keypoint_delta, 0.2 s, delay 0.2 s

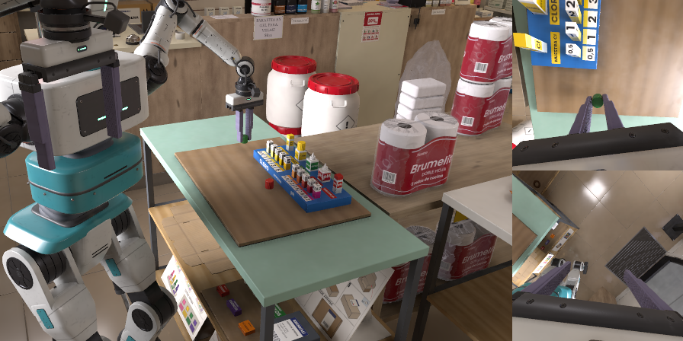R -258 330 720, 0 100 0, -49 0 -87, 128. L -20 728 1687, 1 100 0, -82 0 -58, 25. Base. Camera 788, 1 45 89, 100 -3 0

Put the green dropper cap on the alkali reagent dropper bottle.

R500500500 L542440464532500489466501509 B500500500
